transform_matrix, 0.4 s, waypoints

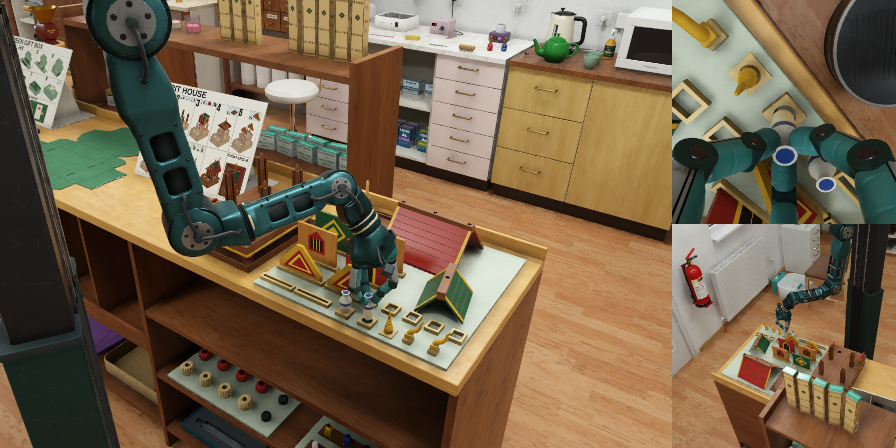R 452 -47 930, 0 -1 -100, -79 62 -1, 9, tips 0 -12 152, 11 6 152, -11 7 152. Base. Camera 5 -866 1627, 36 79 -50, 91 -40 2
matrix: -0.618 -0.786 0.004 0.452 -0.786 0.618 -0.006 -0.047 0.003 -0.007 -1.000 0.930; gripper: 0.009; thumb: 0.000 -0.012 0.152; index: 0.011 0.006 0.152; middle: -0.011 0.007 0.152
base: 0.000 0.000 0.000

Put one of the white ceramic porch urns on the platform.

matrix: -0.518 -0.855 0.003 0.440 -0.855 0.518 -0.003 -0.015 0.001 -0.004 -1.000 1.001; gripper: 0.000; thumb: 0.000 -0.003 0.147; index: -0.001 -0.001 0.145; middle: 0.001 -0.001 0.145
